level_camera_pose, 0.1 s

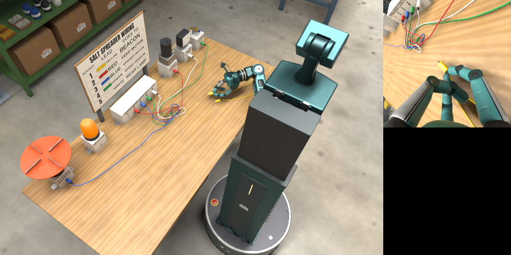R 124 1276 1103, -74 67 -12, 61 73 31, 17, tips 0 29 105, 9 5 151, -9 5 151. Base. Camera 1320, 0 83 56, 100 0 0
R531819526426567488561573531017t500500500i500500500m500500500 B500500500

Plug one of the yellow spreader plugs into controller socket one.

R524817521419558498556579527002t500500499i491496495m509495495
